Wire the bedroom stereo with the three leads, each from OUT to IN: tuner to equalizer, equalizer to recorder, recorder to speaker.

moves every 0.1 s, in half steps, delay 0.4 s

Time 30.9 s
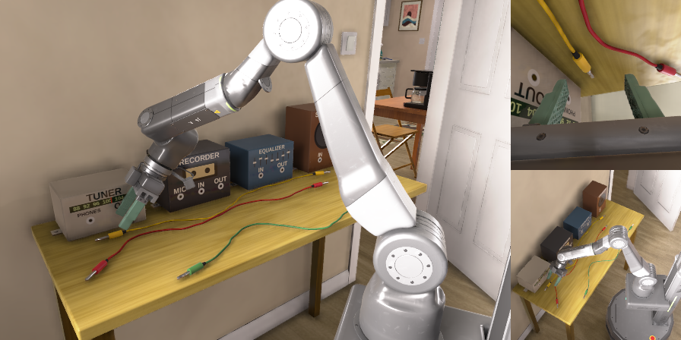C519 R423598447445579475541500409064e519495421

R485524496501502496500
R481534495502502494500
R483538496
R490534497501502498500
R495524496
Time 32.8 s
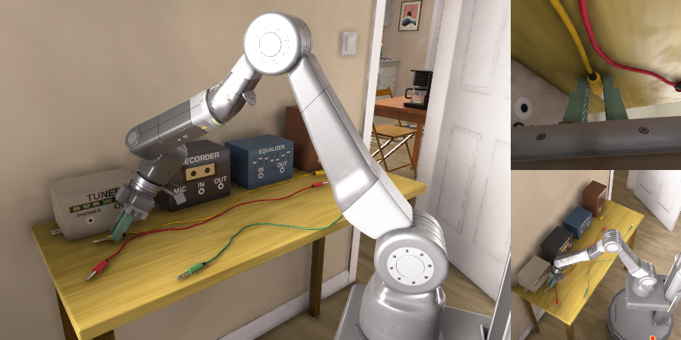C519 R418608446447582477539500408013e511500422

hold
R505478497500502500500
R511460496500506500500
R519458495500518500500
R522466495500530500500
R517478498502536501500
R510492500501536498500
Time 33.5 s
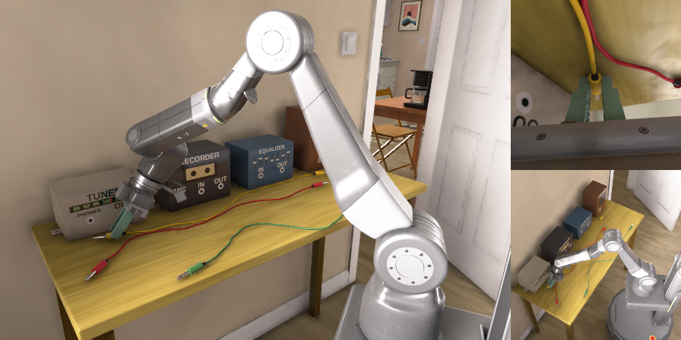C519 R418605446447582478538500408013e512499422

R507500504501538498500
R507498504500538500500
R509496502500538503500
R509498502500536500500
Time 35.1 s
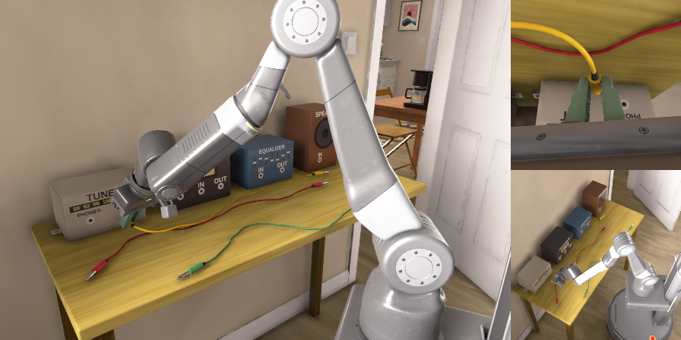C519 R427599447455582535439500421013e520492406

R508500509499510502500
hold
hold
hold
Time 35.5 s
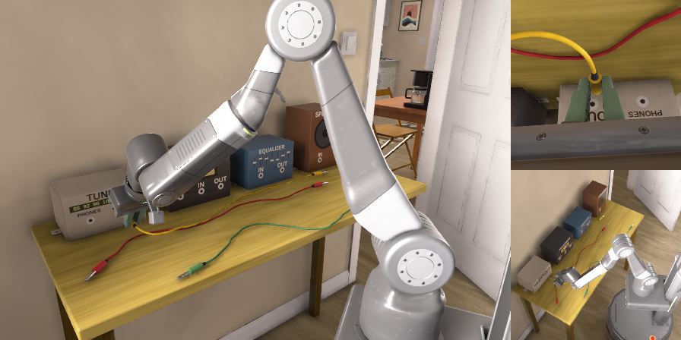C519 R429600448464582545422501437013e517493405

R495498509
R490498518500498500500
R491500521
R490498518502498501500
R492498516
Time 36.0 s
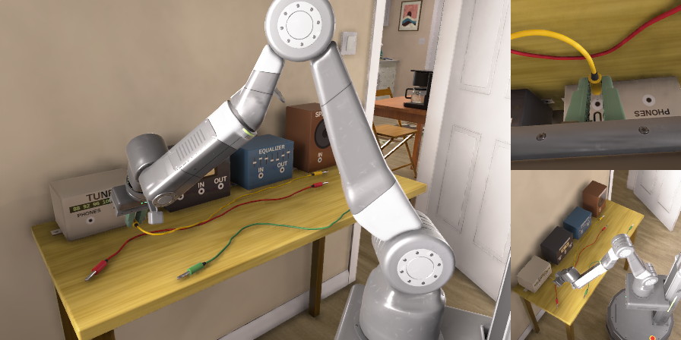C519 R429600449465582546421500439013e517493405

R491498514
R490498515
R489498517
R489498517
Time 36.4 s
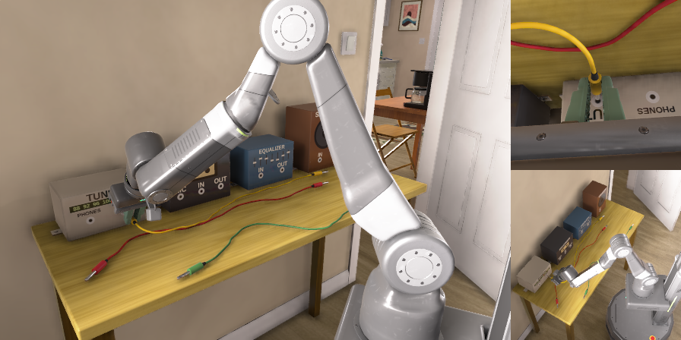C519 R427600453464581546421500438013e515494407

R487498518
R482498524
R481498526
R479498529
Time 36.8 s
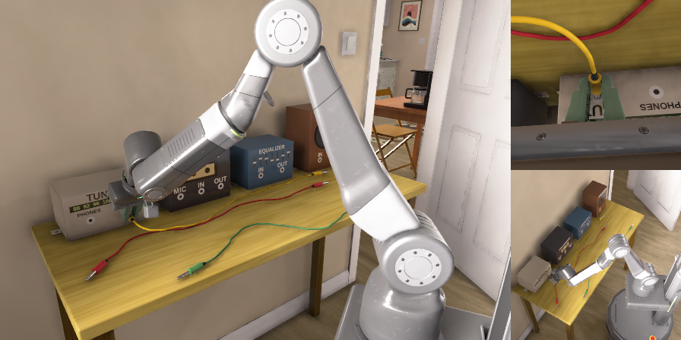C519 R424600457464581546422500438013e514496408

R474500531
R474500531
R482500522
R494500508
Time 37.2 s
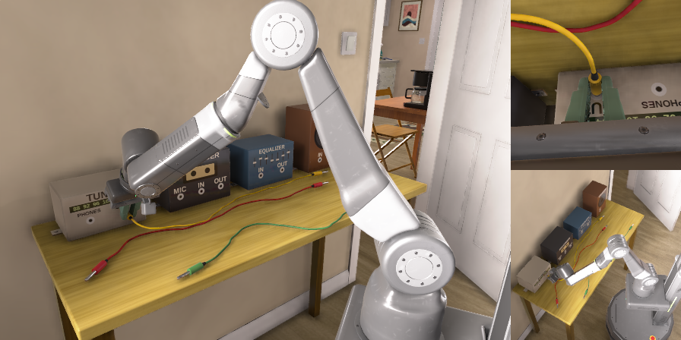C519 R423600458465582545421500438013e512497409

R501500498
R503498497
R503498500
hold
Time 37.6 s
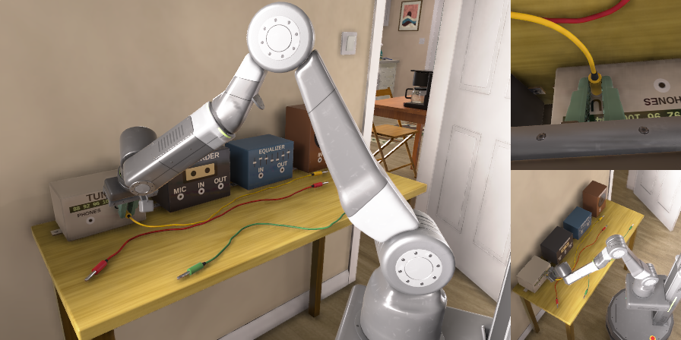C519 R421600460465583544421500438013e511498410

hold
R502498501502500501518
hold
R500498500
hold
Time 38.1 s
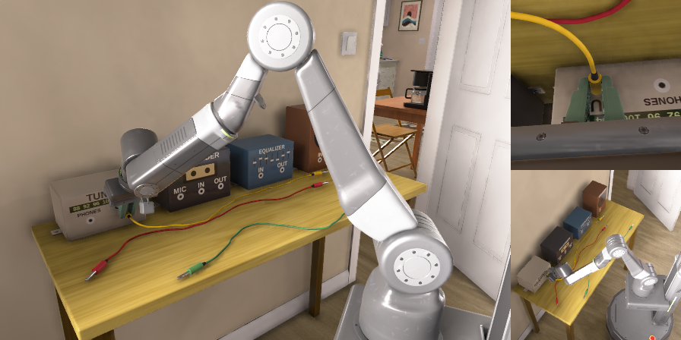C519 R421600460464582545422500438013e511497410

hold
hold
hold
hold
R511480499500500500540
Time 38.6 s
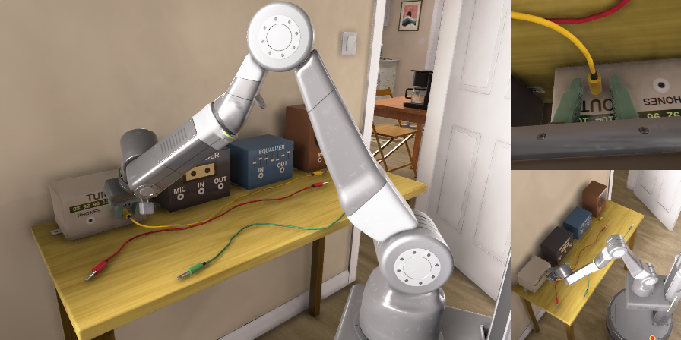C519 R421600460464581546422500438031e511497410

R524464502500504500540
R553458521500512500540
R579466542498518499540
R593476557498524499537
R595486564500526500500
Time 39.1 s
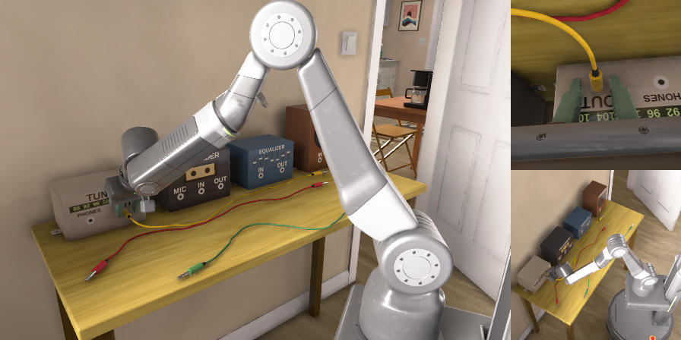C519 R423597460464581546421500438031e512496409

R594494565500526500500
R596496566500528500500
R596498566500528500500
R596498566500528500500
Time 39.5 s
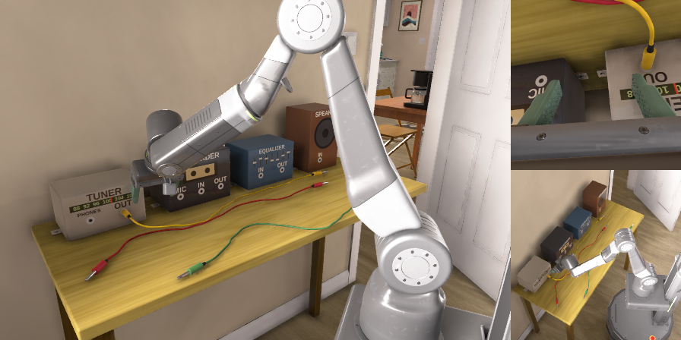C519 R439591470471582550413500450080e523491411

R595500564500528497500
R595498564500528497500
R595498564500528500500
R595498564500528500500
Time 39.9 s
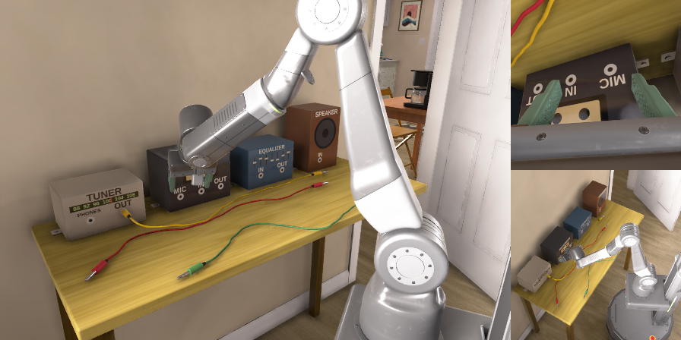C519 R460591484481582554405499469080e531487414

R595498564500526500500
R593498564500526500500
R594498562500528500500
R594498562501528498500
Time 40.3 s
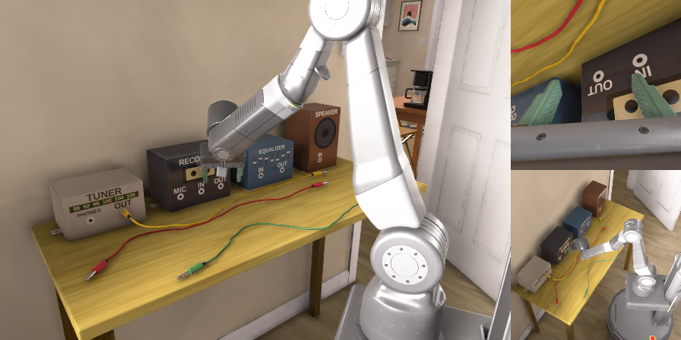C519 R480591498493582557401500489080e538486418

R594498562501528498500
R594498562500528500500
R594498562500528500500
R594500562500528500500
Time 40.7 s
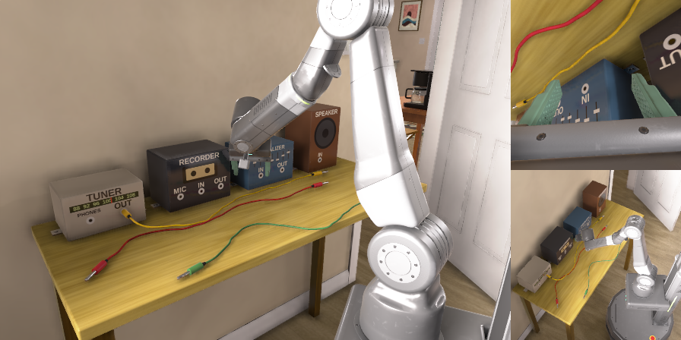C519 R501591512505583556400499509080e542486423

R594500562498526499500
R594498562498526499500
R594500559501528498500
R589504558501528498500
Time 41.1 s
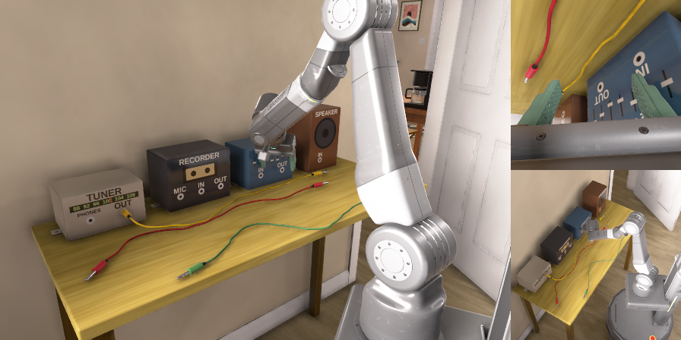C519 R521591526516583554404499530080e546486430

R585512555500526500500
R577522551500524500500
R562526538501520498500
R542522524501514498500
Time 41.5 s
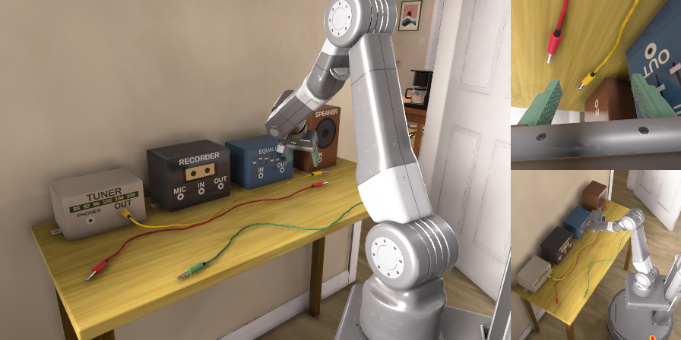C519 R541591539527583549412500548080e549489439

R521510509
R506502502
hold
hold
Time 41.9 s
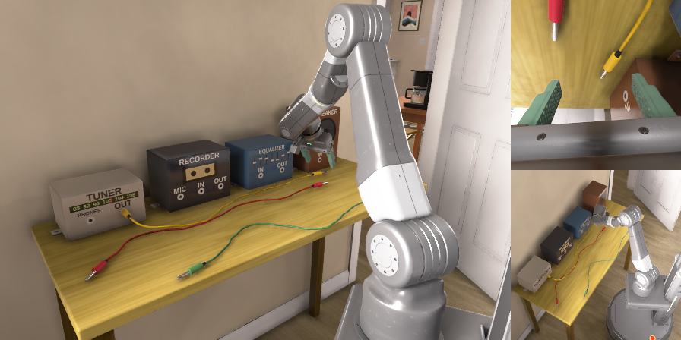C519 R556596550534583543422500562080e551494450

hold
R500498497
R498498496
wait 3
R502508501500506500504
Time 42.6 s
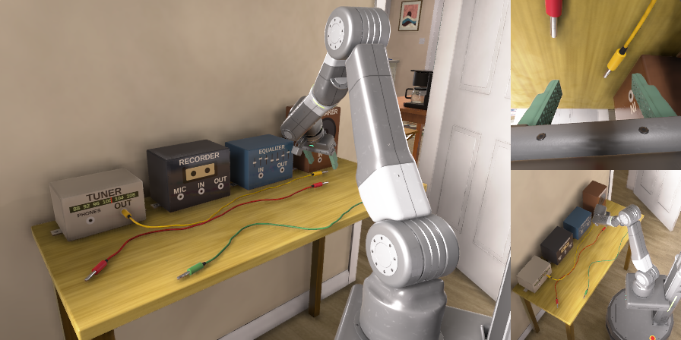C519 R558597551535583543422500563080e551495453

R503520505502512501500
R504534511500516500500
R505540512500516500500
R505536509500510500500
R506526502
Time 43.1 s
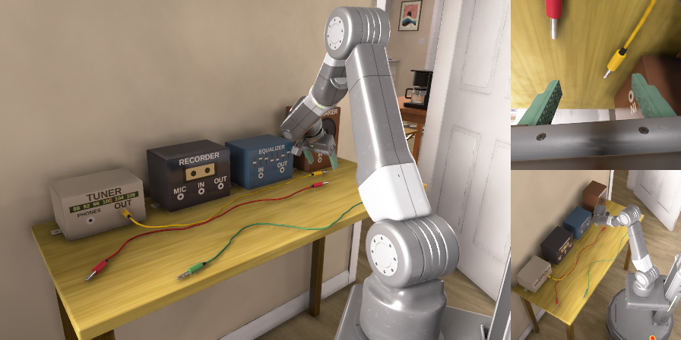C519 R558598551536583542423500564080e551495453

R504512501
hold
hold
R500498497502502501460
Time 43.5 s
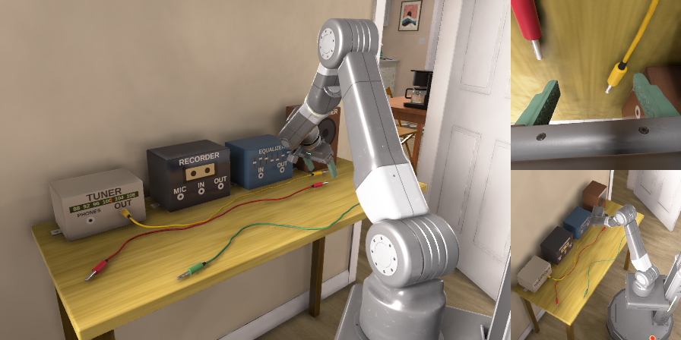C519 R559606553540583538430500572084e548500460

R500498497500502500460
R500498497500500500460
hold
R501498498500500500460
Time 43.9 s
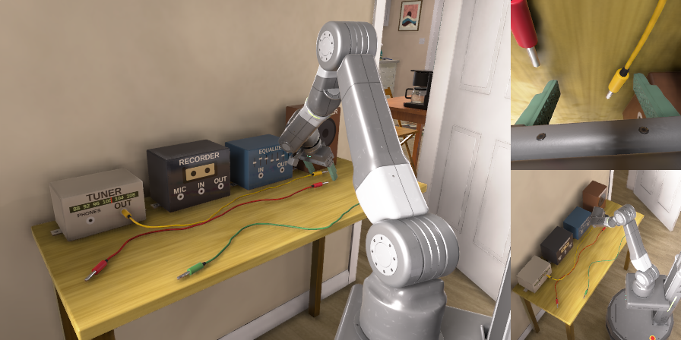C519 R559608554540583538430500572084e548501461

R501500498500500500460
R501500498500500500460
R500498497500500500460
R500498497500500500460
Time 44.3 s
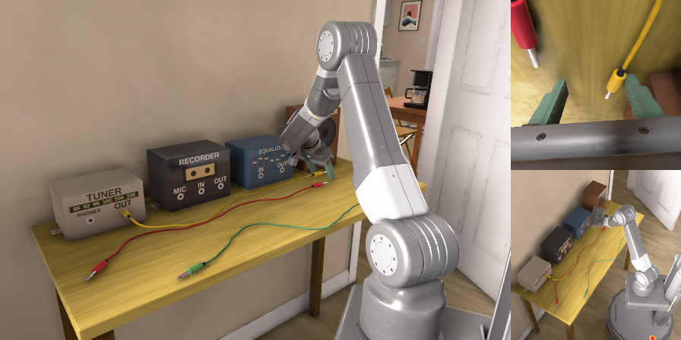C519 R559608553540583538431500572054e548501461

R501498498500500500479
hold
hold
hold
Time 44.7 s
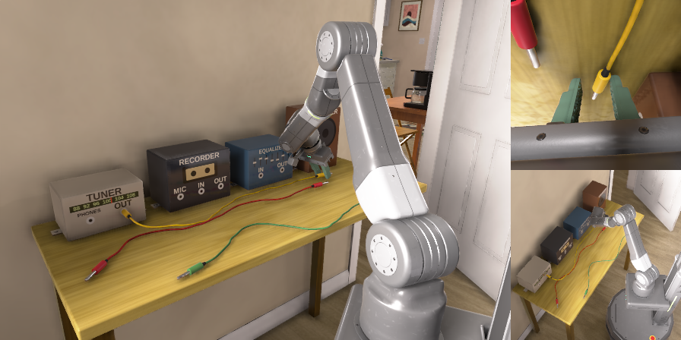C519 R559608554540583538431500572021e548501461

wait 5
R495482491502498501500
R484464482502492501500
R464458462500482500500
R448466449500470500500
R450478451500464500500
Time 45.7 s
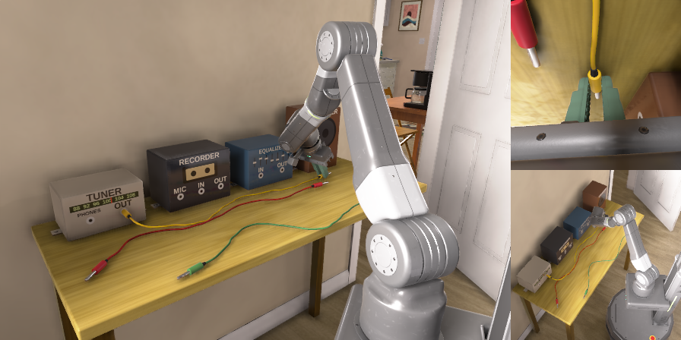C519 R559608553540583538431500572013e548501461

R459488461500464500500
R467496470500464500500
R472496474500462500500
R474498475500462500500
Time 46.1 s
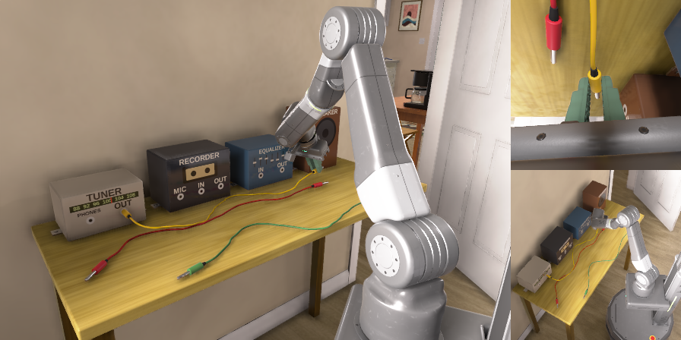C519 R551600545533583545420500560013e548495452

R474498475500462500500
R472498474499464502500
R472498474499464502500
R472500474500462500500
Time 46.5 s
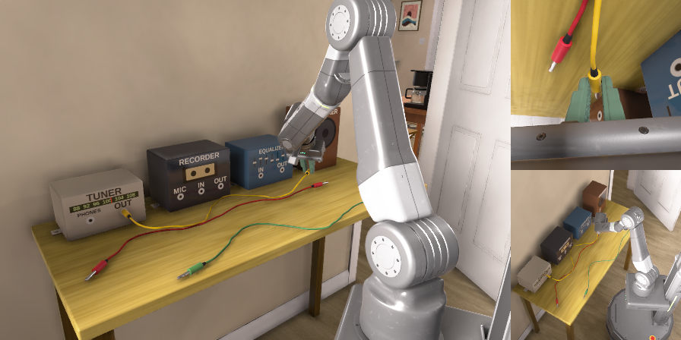C519 R544599539520583552406500535013e550491444

R472498474500462500500
R472498474502464501500
R473498473502464501500
R473500473500462500500
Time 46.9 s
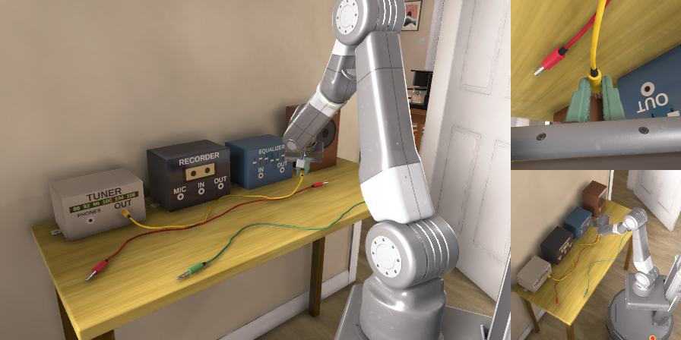C519 R538599534505583555400500508013e552488438

R470500473500462500500
R469498472498462499500
R469498469498462499500
R458500466500462500500
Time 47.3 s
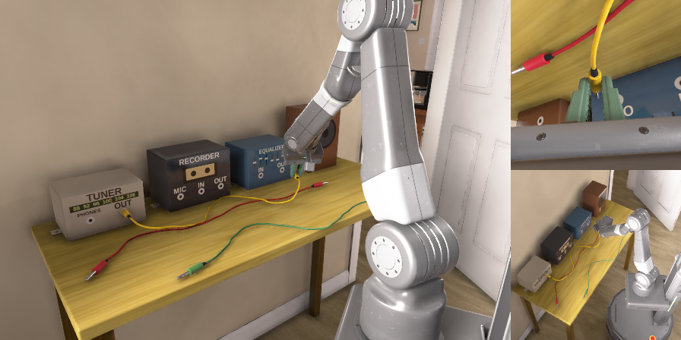C519 R532599529489583555402500480013e554486434

R448500465500464500500
R449498468500470500500
R458498476500480500500
R476498485500490500500
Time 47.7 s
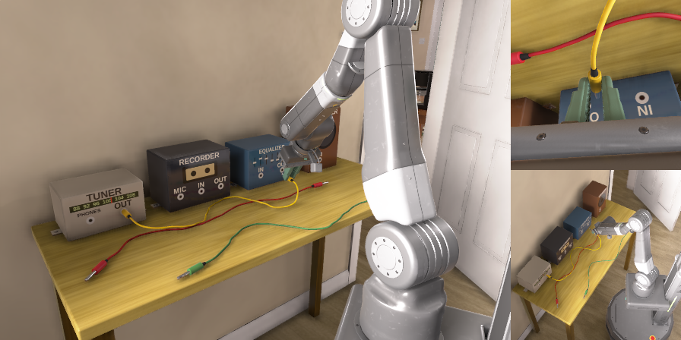C519 R525599523474583549411500454013e554485431

hold
hold
R501500498
hold
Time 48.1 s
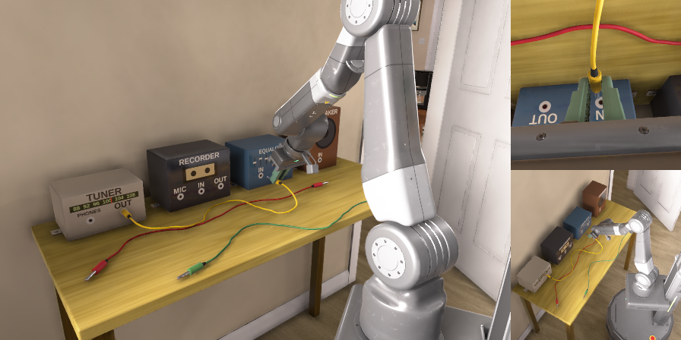C519 R515599517466583544421500438013e554484428

hold
hold
R500500500
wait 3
R494498508
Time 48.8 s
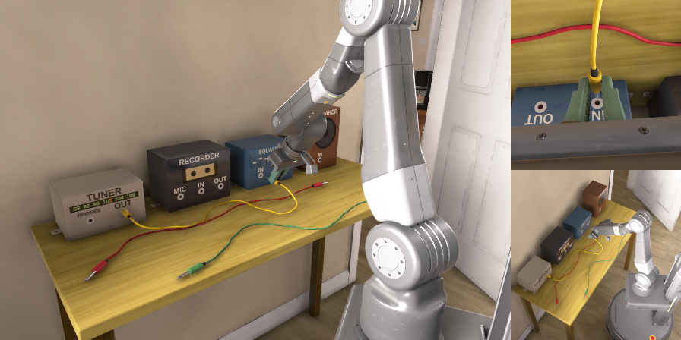C519 R515599517465583543422500438013e553484428

R489498517
R486500520
R486498517
R487498515
R487498515
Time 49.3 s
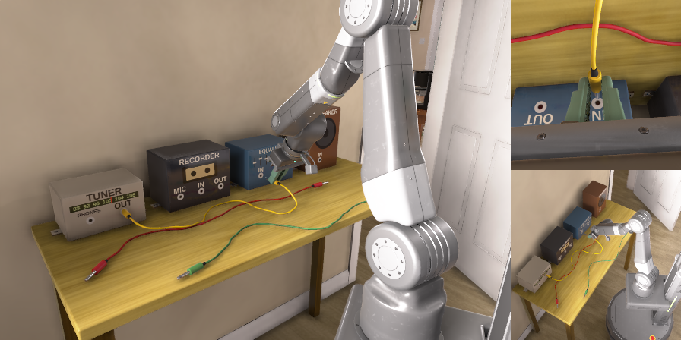C519 R514599518465583544422500438013e553485429

R486498517
R485498518
R483498520
R478498526
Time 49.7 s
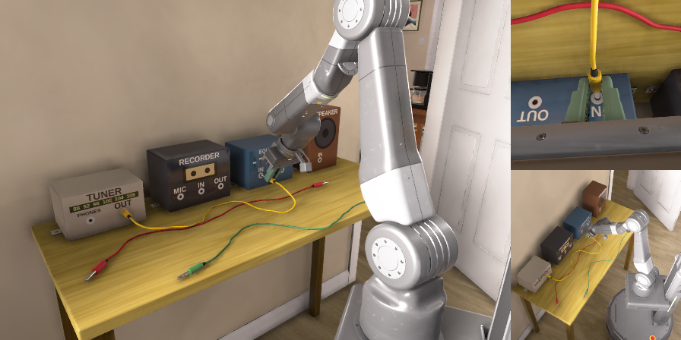C519 R511599522466583543422500438013e551486432

R477498528
R474498531
R474500531
R478498526
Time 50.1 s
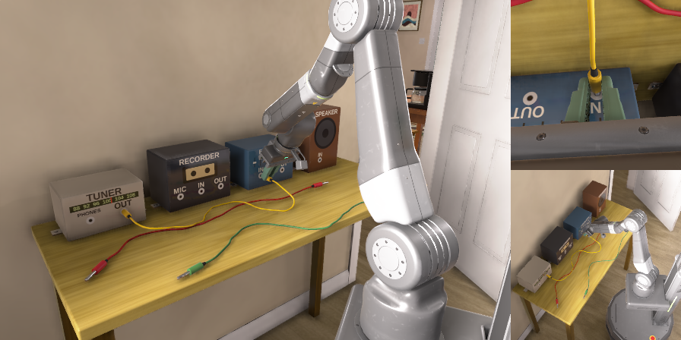C519 R509599525466584543422500438013e549487435

R490498512
R496498502
R497498500
R497498500
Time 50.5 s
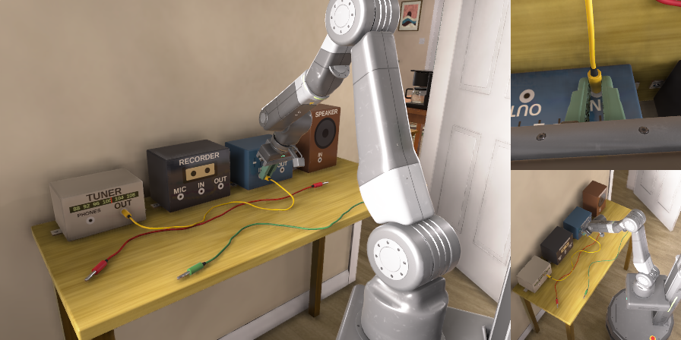C519 R508599527467585541422500438013e548488437

hold
hold
R491498508
R484498516
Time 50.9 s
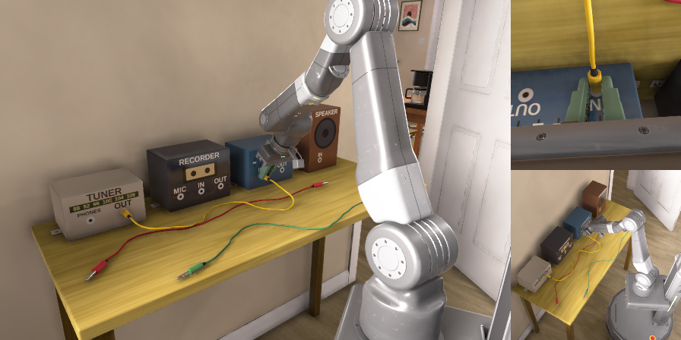C519 R507600527466584543422500438013e548488436

R480498525
R474498531
R474498531
R480498525
R491498508
